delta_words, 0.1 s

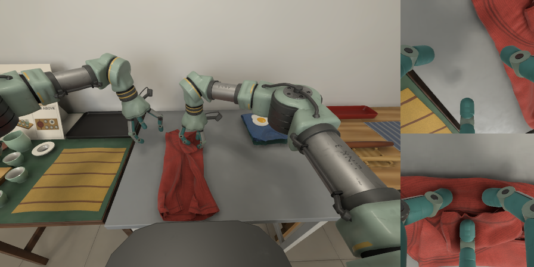R -21 465 471, -1 100 0, -39 0 -92, 37, tips 0 -26 146, 23 13 147, -22 13 146. L -197 408 469, 21 98 0, 97 -20 12, 77, tips 0 47 146, 40 -23 147, -40 -23 147. Base. Camera 485, 0 67 75, 100 0 0

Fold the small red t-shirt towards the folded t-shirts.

R right 1 down 3 tipaway 0 open 8t500496500i502501500m494503502 L right 0t500500500i500500500m500500500 B500500500
